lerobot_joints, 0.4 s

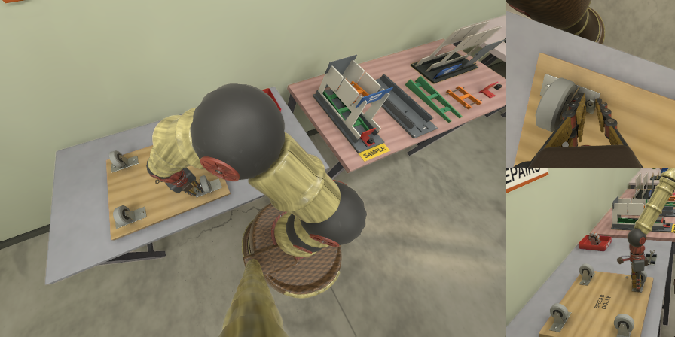R joints -51 6 32 104 -5 41 -153, 338 358 53, 1 -8 -100, -46 88 -7, 21. Torso joints 239. Camera 33 179 799, 41 -13 -91, -29 -96 0
{"j1.pos": -51.2, "j2.pos": 6.2, "j3.pos": 32.0, "j4.pos": 104.2, "j5.pos": -5.0, "j6.pos": 40.5, "j7.pos": -152.5, "grip.pos": 16, "t1.pos": 238.6}

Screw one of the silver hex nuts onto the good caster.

{"j1.pos": -51.2, "j2.pos": 6.1, "j3.pos": 32.0, "j4.pos": 104.2, "j5.pos": -5.1, "j6.pos": 40.4, "j7.pos": -152.5, "grip.pos": 0, "t1.pos": 238.7}
